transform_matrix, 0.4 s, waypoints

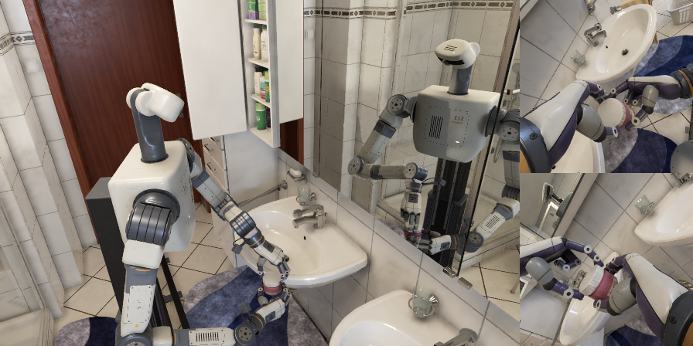R 380 -25 115, 3 100 0, 100 -3 0, 57, tips 15 11 124, 24 83 125, 6 83 125, -10 43 56, -22 42 51. L 381 -16 155, -1 0 -100, -93 37 0, 55, tips 17 -11 125, 23 -81 125, 6 -80 125, -10 -43 56, -22 -42 50. Base. Camera 346 -1011 1066, 1 89 -45, 100 -4 -5
right matrix: -0.002 1.000 0.031 0.380 0.002 -0.031 1.000 -0.025 1.000 0.002 -0.002 0.115; gripper: 0.057; thumb: 0.015 0.011 0.124; index: 0.024 0.083 0.125; middle: 0.006 0.083 0.125; ring: -0.010 0.043 0.056; little: -0.022 0.042 0.051
left matrix: -0.373 -0.928 -0.006 0.381 -0.928 0.373 -0.002 -0.016 0.003 0.005 -1.000 0.155; gripper: 0.055; thumb: 0.017 -0.011 0.125; index: 0.023 -0.081 0.125; middle: 0.006 -0.080 0.125; ring: -0.010 -0.043 0.056; little: -0.022 -0.042 0.050
base: 0.000 0.000 0.000

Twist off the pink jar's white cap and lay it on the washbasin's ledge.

right matrix: 0.003 0.995 0.098 0.379 -0.005 -0.098 0.995 -0.025 1.000 -0.003 0.005 0.115; gripper: 0.042; thumb: 0.019 0.050 0.114; index: 0.022 0.064 0.123; middle: 0.005 0.063 0.119
left matrix: -0.108 -0.994 -0.003 0.379 -0.994 0.108 0.009 -0.017 -0.009 0.004 -1.000 0.169; gripper: 0.040; thumb: 0.019 -0.048 0.117; index: 0.022 -0.061 0.122; middle: 0.006 -0.062 0.120; ring: -0.010 -0.042 0.056; little: -0.021 -0.041 0.051
